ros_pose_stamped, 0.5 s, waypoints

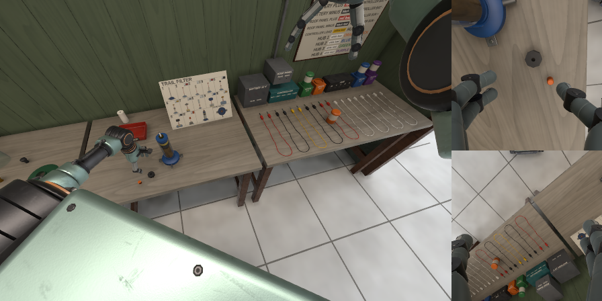R 623 -19 670, 0 0 -100, 0 100 0, 126, tips 0 -75 146, 12 74 147, -12 74 147. L 392 575 136, 9 10 -99, -92 -37 -13, 71, tips 0 45 146, 12 -43 147, -12 -43 147. Base. Camera 122 30 865, 54 21 -81, 37 -93 0
right_pose: {position: {x: 0.6226, y: -0.0195, z: 0.6699}, orientation: {x: 0.000, y: -1.000, z: 0.001, w: 0.002}}
right_gripper: {position: 0.1261}
right_thumb: {thumb_x: 0.0000, thumb_y: -0.0749, thumb_z: 0.1456}
right_index: {index_x: 0.0115, index_y: 0.0736, index_z: 0.1467}
right_middle: {middle_x: -0.0115, middle_y: 0.0736, middle_z: 0.1467}
left_pose: {position: {x: 0.3916, y: 0.5749, z: 0.1364}, orientation: {x: -0.828, y: 0.556, z: -0.010, w: 0.069}}
left_gripper: {position: 0.0709}
left_thumb: {thumb_x: 0.0000, thumb_y: 0.0446, thumb_z: 0.1456}
left_index: {index_x: 0.0115, index_y: -0.0434, index_z: 0.1466}
left_middle: {middle_x: -0.0115, middle_y: -0.0434, middle_z: 0.1467}
base: {forward: 0.0000, left: 0.0000, turn_left: 0.000}

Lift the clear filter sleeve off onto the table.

right_pose: {position: {x: 0.6226, y: -0.0194, z: 0.6702}, orientation: {x: 0.000, y: -1.000, z: 0.001, w: 0.001}}
left_pose: {position: {x: 0.4073, y: 0.5651, z: 0.2016}, orientation: {x: -0.682, y: 0.722, z: -0.012, w: 0.117}}
left_gripper: {position: 0.0714}
left_thumb: {thumb_x: 0.0000, thumb_y: 0.0447, thumb_z: 0.1456}
left_index: {index_x: 0.0115, index_y: -0.0437, index_z: 0.1466}
left_middle: {middle_x: -0.0115, middle_y: -0.0438, middle_z: 0.1467}
base: {forward: -0.0001, left: -0.0001, turn_left: 0.000}
